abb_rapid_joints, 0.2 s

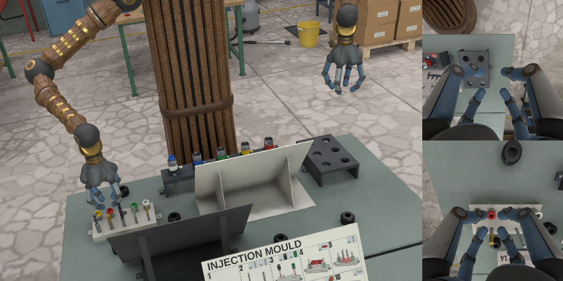R joints 85 63 -112 104 58 -77 -17, 522 -463 923, 0 1 -100, 70 71 1, 40, tips 0 -30 179, 29 0 178, 0 30 179, -30 0 179. L joints 94 106 -120 131 83 -57 -11, 397 520 1129, 1 0 -100, -71 71 0, 58, tips 0 39 179, 39 0 179, 0 -38 179, -39 0 178. Torso joints 560. Base. Camera 1788 -272 1884, -84 14 -53, 23 97 -10
T_ROB_R: MoveAbsJ [84.8,62.6,-112.4,103.9,58.0,-77.2,-17.2], vmax, fine, tool0;
T_ROB_R: g_MoveTo 39.5;
T_ROB_R: Set_thumb [0.0,-29.5,178.8];
T_ROB_R: Set_index [29.2,-0.3,178.5];
T_ROB_R: Set_middle [-0.1,29.6,179.0];
T_ROB_R: Set_ring [-29.6,-0.2,178.8];
T_ROB_L: MoveAbsJ [94.0,106.2,-120.1,130.5,82.6,-56.5,-10.5], vmax, fine, tool0;
T_ROB_L: g_MoveTo 57.6;
T_ROB_L: Set_thumb [0.0,38.8,178.9];
T_ROB_L: Set_index [38.5,0.0,178.5];
T_ROB_L: Set_middle [-0.1,-38.5,178.6];
T_ROB_L: Set_ring [-38.5,0.3,178.4];
Set_torso [560.3];
Set_base [0.0,0.0,0.0];

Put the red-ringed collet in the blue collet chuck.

T_ROB_R: MoveAbsJ [84.7,62.6,-112.5,103.7,57.6,-77.0,-17.2], vmax, fine, tool0;
T_ROB_R: g_MoveTo 39.2;
T_ROB_R: Set_thumb [0.0,-29.7,178.9];
T_ROB_R: Set_index [29.4,-0.3,178.5];
T_ROB_R: Set_middle [-0.1,28.9,178.2];
T_ROB_R: Set_ring [-29.0,-0.2,179.1];
T_ROB_L: MoveAbsJ [93.9,106.2,-120.1,130.6,82.5,-56.6,-10.4], vmax, fine, tool0;
T_ROB_L: g_MoveTo 57.3;
T_ROB_L: Set_thumb [0.0,38.6,178.3];
T_ROB_L: Set_index [38.4,0.0,178.3];
T_ROB_L: Set_middle [-0.1,-38.3,178.3];
T_ROB_L: Set_ring [-37.9,0.3,178.0];
